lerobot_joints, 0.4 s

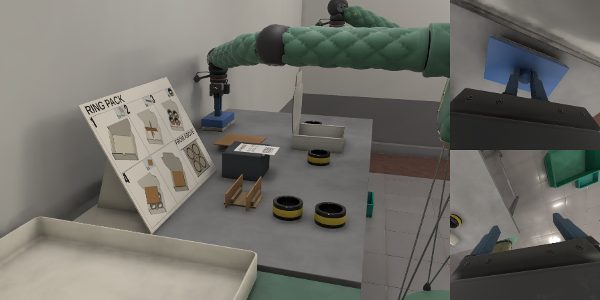R joints 46 75 -26 113 -92 113 -148, 626 -553 249, 0 0 -100, 0 -100 0, 110. L joints 91 9 -103 59 97 -80 64, 967 -67 57, 0 0 -100, 25 -97 0, 23. Torso joints 604. Base. Camera 200 1559 457, 39 -87 -29, -91 -41 1
{"right_j1.pos": 46.3, "right_j2.pos": 75.1, "right_j3.pos": -26.4, "right_j4.pos": 113.4, "right_j5.pos": -91.9, "right_j6.pos": 112.9, "right_j7.pos": -148.0, "right_grip.pos": 100, "left_j1.pos": 91.3, "left_j2.pos": 8.7, "left_j3.pos": -102.7, "left_j4.pos": 59.3, "left_j5.pos": 97.3, "left_j6.pos": -79.5, "left_j7.pos": 64.2, "left_grip.pos": 21, "t1.pos": 603.7, "forward.pos": 0.0, "left.pos": 0.0, "turn_left.pos": 0.0}

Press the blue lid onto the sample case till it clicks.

{"right_j1.pos": 46.4, "right_j2.pos": 75.0, "right_j3.pos": -26.4, "right_j4.pos": 113.4, "right_j5.pos": -91.9, "right_j6.pos": 113.0, "right_j7.pos": -148.1, "right_grip.pos": 100, "left_j1.pos": 90.7, "left_j2.pos": 8.5, "left_j3.pos": -102.7, "left_j4.pos": 58.8, "left_j5.pos": 96.9, "left_j6.pos": -79.1, "left_j7.pos": 64.1, "left_grip.pos": 13, "t1.pos": 603.6, "forward.pos": -0.1, "left.pos": 0.1, "turn_left.pos": 0.0}
